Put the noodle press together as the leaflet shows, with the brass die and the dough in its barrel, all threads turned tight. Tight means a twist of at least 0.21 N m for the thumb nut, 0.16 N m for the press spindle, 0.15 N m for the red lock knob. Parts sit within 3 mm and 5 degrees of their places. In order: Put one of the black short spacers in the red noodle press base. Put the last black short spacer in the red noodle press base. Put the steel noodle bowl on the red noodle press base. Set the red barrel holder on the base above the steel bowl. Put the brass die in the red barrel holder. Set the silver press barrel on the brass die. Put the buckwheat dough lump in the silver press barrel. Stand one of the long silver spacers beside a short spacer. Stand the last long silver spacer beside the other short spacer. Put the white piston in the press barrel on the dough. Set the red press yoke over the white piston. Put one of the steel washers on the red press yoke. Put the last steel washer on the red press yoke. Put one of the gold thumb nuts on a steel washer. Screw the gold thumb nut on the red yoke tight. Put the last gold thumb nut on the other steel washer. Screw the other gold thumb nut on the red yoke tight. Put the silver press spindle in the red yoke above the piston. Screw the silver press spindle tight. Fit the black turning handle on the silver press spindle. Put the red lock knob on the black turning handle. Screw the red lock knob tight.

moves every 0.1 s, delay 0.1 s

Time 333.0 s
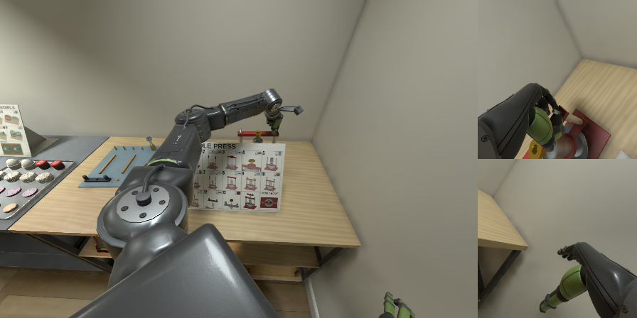C543 R588644253545582535564443551096t515488623i521606624m504606625r487607622l472604602e591605160 L544606412501600499457500410003t517467607i518441608m507456568r490458560l478460554e467562352 E551543

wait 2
Lt500499499i500502499
Lt500501500i500501500
Lt500502500i500498500
Lt500505501i499495500
Lt500503500i499494500m500500501r500500501l500500501
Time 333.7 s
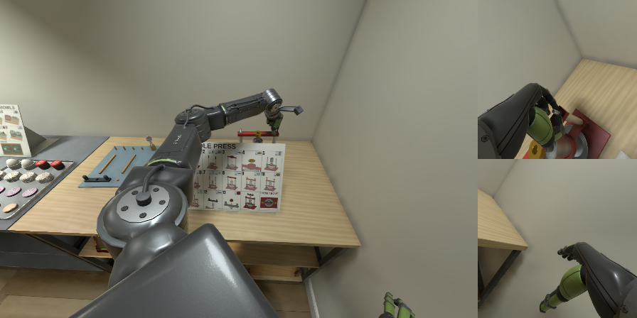C543 R588644253545582535564443551096t515488623i521606624m504606625r487607622l472604602e590605160 L544606412501600499457500410005t517468607i518441608m507456568r490458560l478460554e467562352 E551543

Lm500500504r500501503l500500502
hold
Lm500500502
L499494498r500500501l500501501
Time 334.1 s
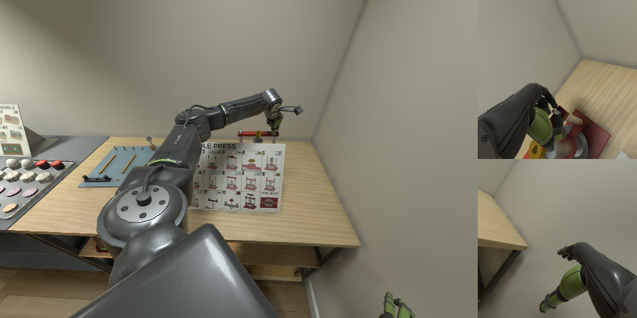C543 R588644253545582535564443551096t515488623i521606624m504606625r487607622l472604602e590605160 L544606412501600499457500410010t517471607i517436608m507456571r490459563l478460556e467562352 E551543

L499486498
L500480499m500500501r500500502l501500501
L500481499m500500502l501500502
L500487498r500500502
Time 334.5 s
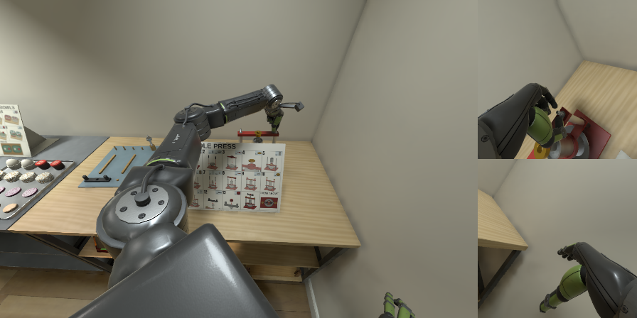C543 R588644253545582535564443551096t515488623i521606624m504606625r487607622l472604602e590605160 L544600412501600499457500410010t517471607i517435608m507456572r490459564l478460557e467560353 E551543

L500493498m499500502
L500497499l500500501
Lm500500501
hold
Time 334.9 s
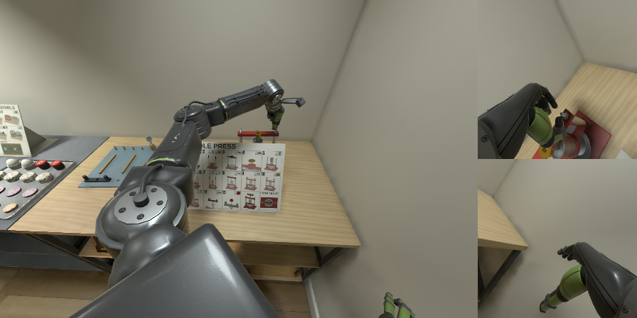C543 R588644253545582535564443551096t515488623i521606624m504606625r487607622l472604602e590605160 L544598412501600499457500410010t517471607i517435608m506456574r490459566l479460559e467559353 E551543

Lt500501501i500499502m500500501
Lt501507509i499491511m499499512
Lt501520517i501477517m498490532
Lt500533515i504466512m499461546
Lt498532506i505472503m501442535
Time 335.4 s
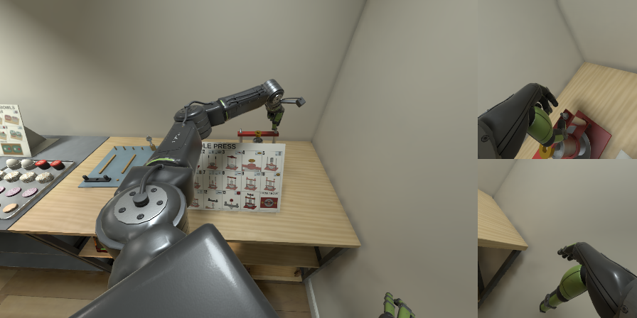C543 R588644253545582535564443551096t515488623i521606624m504606625r487607622l472604602e590605160 L544598412501600499457500410036t519485621i517417624m505452599r490459566l479460559e467559353 E551543

Lt497519500i506485499m502455515
Lt498509499i503495499m502474502
hold
Lm500495500
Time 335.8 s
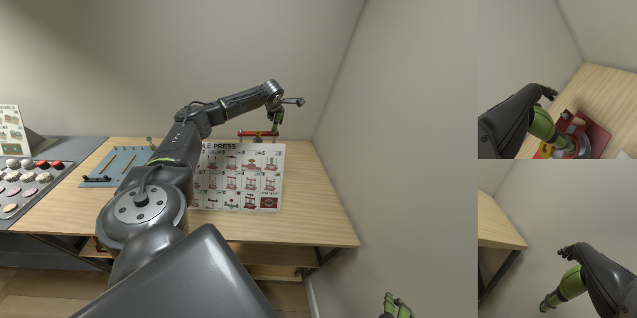C543 R588644253545582535564443551096t515488623i521606624m504606625r487607622l472604602e590605160 L544598412501600499457500410096t516512623i523395625m507395626r490459566l479460559e467559353 E551543

hold
L495495499t499488501i500512501m500511500
L485490499t499484501
L472488500t500486501i501511500m500511500
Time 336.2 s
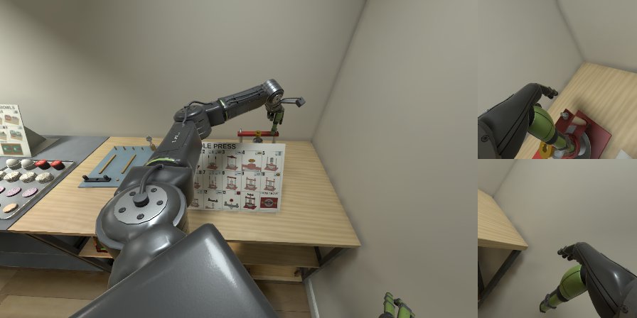C543 R588644253545582535564443551096t515488623i521606624m504606625r487607622l472604602e590605160 L542597412501600499457500410088t515505624i523403626m506401626r490459566l479460559e464559353 E551543

L459489500t500488500i501510500m500511500
L450491501t500487500i500511500m500512500
L448492501t500488500i500511500m500512500
L449493501t500496500i500510500m500511500
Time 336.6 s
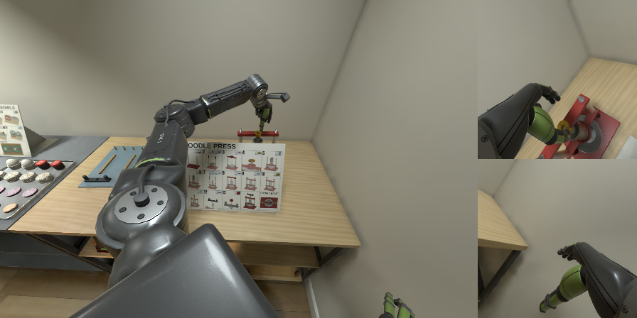C543 R588644253545582535564443551096t515488623i521606624m504606625r487607622l472604602e591605160 L524594413501600500457500410056t515487625i524417626m506415626r490459566l479460559e448557350 E551543

L449494500t500498500i500505500m500505500
L448496498t500498500i500503500m500504500
L448500497t500501500i500502500m500501500
L448504496t500496499i500504499m500504499r500500499l500500499
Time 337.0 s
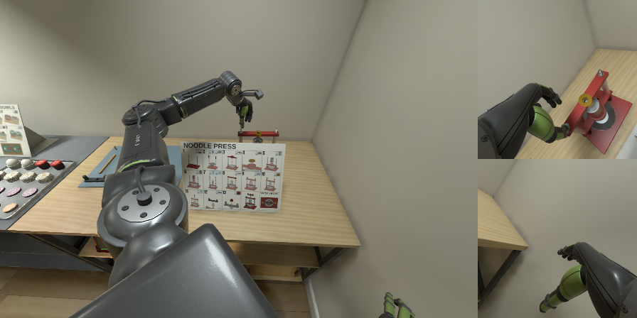C543 R588644253545582535564443551096t515488623i521606624m504606625r487607622l472604602e591605160 L502592414501600500457500410045t515483625i524424626m506423626r490459566l479460559e431554343 E551543

L449507495500499500500t500500499i500501500m500501500r500500501l500501500
L449510493t500498500i500499500
L450513492m500499500r500500501e469492475
L451516491
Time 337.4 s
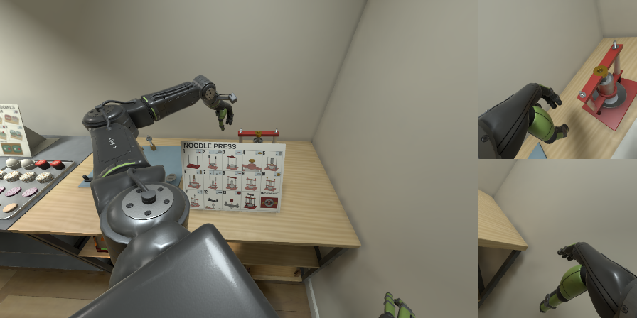C543 R588644253545582535564443551096t515488623i521606624m504606625r487607622l472604602e591605160 L480597412501600500458500409042t515482624i524425626m506425625r490459566l478461559e416550332 E551543

L453518491
L453520490500499500500
L453520490
L453520490
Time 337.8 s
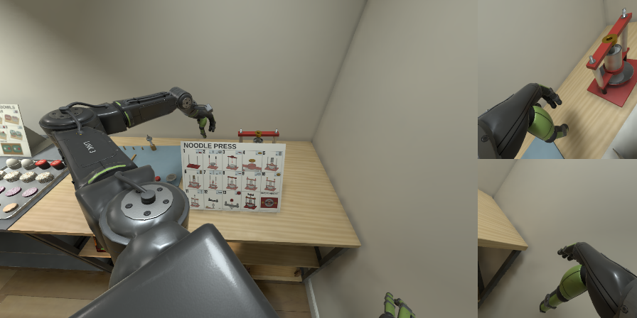C543 R588644253546582535564443551096t515488623i521606624m504606625r487607622l472604602e591605161 L459605408501600500458500409042t515481624i524425625m506425625r490459566l478461559e407547322 E551543

L453521490500499501500e486501480
L454521490
L454521489
L454521488500499500500
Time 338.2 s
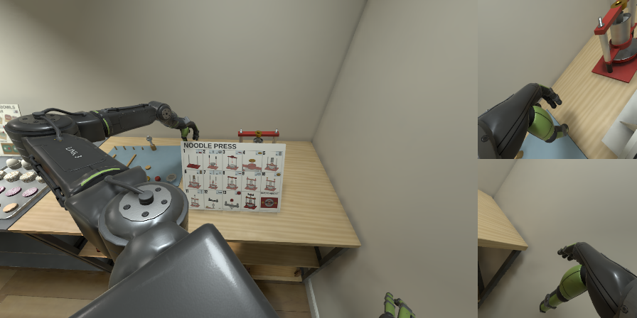C543 R588644253546582535564443551096t515488623i521606624m504606625r487607622l472604602e591605161 L438615404501600500459500409041t515481624i524425625m506425625r490459566l478461559e402548314 E551543

L454520487
L455520486
L455521485500499501500
L456522483
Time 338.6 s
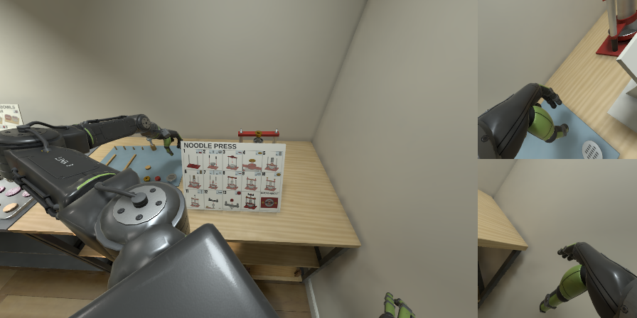C543 R588644253546582535564443551096t515488623i521606624m504606625r487607622l472604602e591605161 L416626398501600500460500408041t515481624i524425625m506425625r490459566l478461559e398553307 E551543

L457521481
L458521479
L458521478500499501500
L460521478
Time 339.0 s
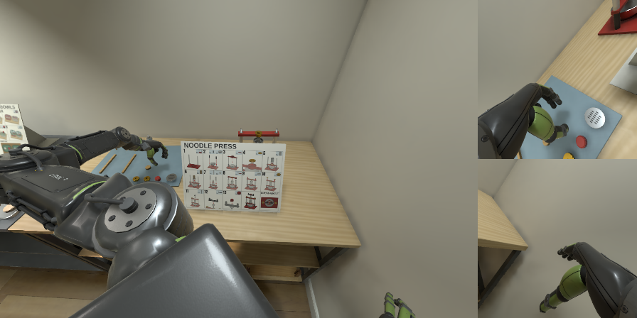C543 R589644253546582535564443551096t515488623i521606624m504606625r487607622l472604602e591605161 L397637389501600499461500408041t515481624i524425625m506425625r490459566l478461559e395562299 E551543

L463520479
L471518483
L483517490
L494512496500499501500
